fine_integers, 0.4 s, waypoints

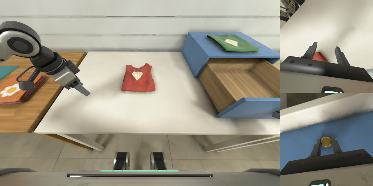R 274 -562 864, 77 -1 -64, 1 100 0, 31. L 376 241 910, 14 -15 -98, 72 70 0, 60. Base. Head 0 52. Camera 117 0 1207, 62 0 -78, 0 -100 0
27402,-56248,86368,52,22608,-80,3142,37614,24092,91023,11453,27138,-1274,5982,0,0,0,10,9001

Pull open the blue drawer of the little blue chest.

25665,-56236,86375,106,22675,-125,2148,37529,24102,91043,11448,27124,-1270,5982,19,-5,5,10,9001
